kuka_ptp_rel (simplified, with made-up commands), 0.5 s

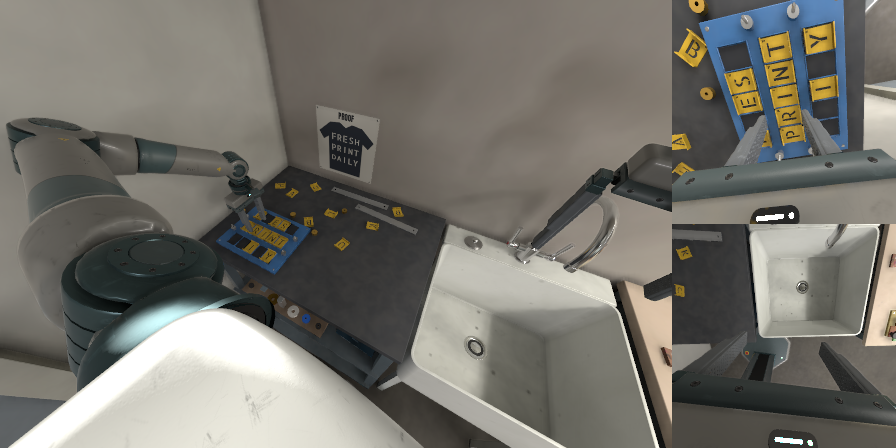R joints 115 36 -93 115 -67 92 -101, 503 -138 416, 0 0 -100, 0 -100 0, 128. L joints 57 92 -89 99 -94 59 -75, 375 664 59, 1 -1 -100, -99 -13 -1, 61. Torso joints 866. Base. Head 39 48. Camera 114 52 710, 52 42 -75, 63 -78 0

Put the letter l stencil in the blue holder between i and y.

R: PTP_REL {A1 0.07, A2 0.08, A3 0.03, A4 0.19, A5 0.04, A6 -0.02, A7 0.12}
L: PTP_REL {A1 8.62, A2 -10.75, A3 -2.83, A4 -3.70, A5 -2.24, A6 6.14, A7 -19.28}
